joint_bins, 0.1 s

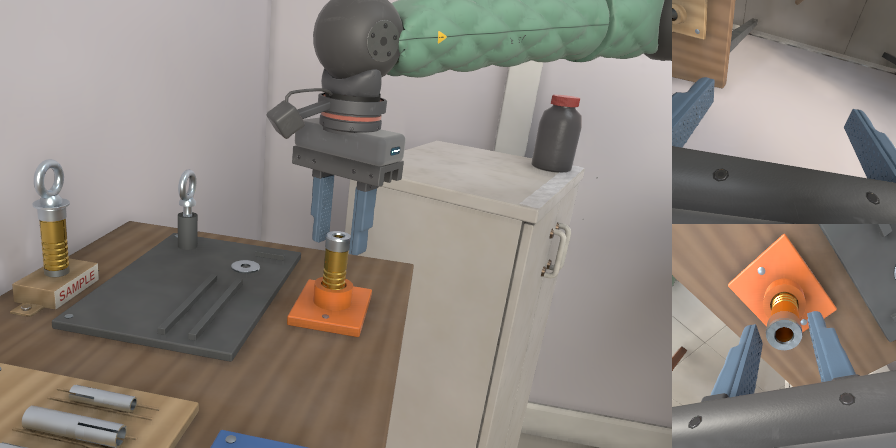R joints 100 79 -106 121 -92 83 -21, 615 -466 82, 0 0 -100, 89 -45 0, 40. L joints 96 38 -87 89 94 -97 51, 867 189 238, 0 0 -100, 0 100 0, 110. Torso joints 560. Base. Camera 544 116 302, 12 -94 -33, -98 -16 9

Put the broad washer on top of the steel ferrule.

129 128 129 128 129 129 128 92 128 128 128 128 128 128 128 255 128 128 128 128
